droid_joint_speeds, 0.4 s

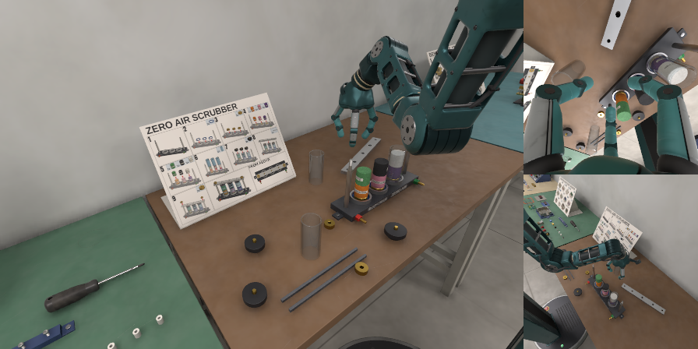R joints 35 12 104 26 -85 140, 439 -193 968, 0 -1 -100, -99 -17 1, 60, tips 0 -39 153, 33 19 153, -33 19 153. Torso joints 811. Base. Camera -55 435 1336, 72 -44 -53, -56 -83 -8

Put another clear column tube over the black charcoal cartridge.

[-0.31, 0.14, -0.22, 0.00, 0.08, -0.01, 0.59, 0.000, 0.000, 0.000, 0.000, 0.000, 0.000, 0.000, 0.000, 0.000, 0.000, 0.000, 0.000, 0.000]
